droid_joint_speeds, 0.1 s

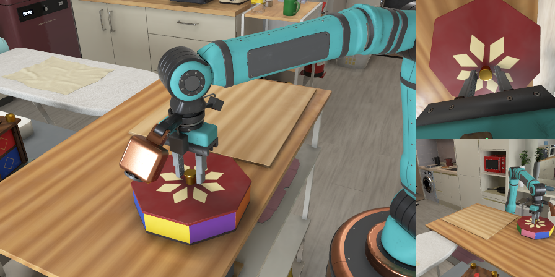R joints -43 12 83 0 85 -41, 594 489 78, 0 0 -100, -99 11 0, 40. Base. Camera 288 1107 579, 34 -79 -52, -93 -38 -2

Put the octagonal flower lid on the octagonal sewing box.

[0.00, -0.04, -0.32, 0.00, 0.36, 0.00, 0.64, 0.000, 0.000, 0.00]
